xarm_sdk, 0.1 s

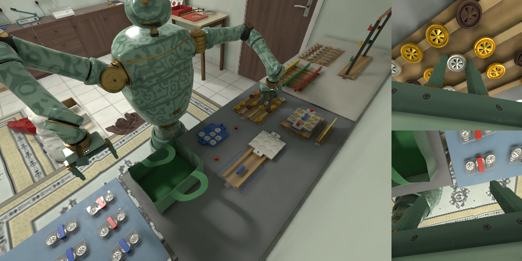R 310 -456 215, 0 0 -100, 0 -100 0, 110. L 429 480 21, -1 -1 -100, -71 -71 1, 32. Base. Camera 811 -423 741, -53 44 -73, 68 73 -6
right.set_servo_cartesian([309.5, -455.5, 215.1, -180.0, 0.0, 0.0])
right.set_gripper_position(850)
left.set_servo_cartesian([429.1, 480.3, 21.3, 179.5, 0.0, -45.0])
left.set_gripper_position(249)
base.move(0.0, 0.0, 0.0)

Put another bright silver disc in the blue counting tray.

right.set_servo_cartesian([309.7, -455.7, 215.0, -180.0, 0.0, 0.0])
left.set_servo_cartesian([428.6, 476.5, 28.2, 179.5, 0.0, -45.0])
left.set_gripper_position(230)
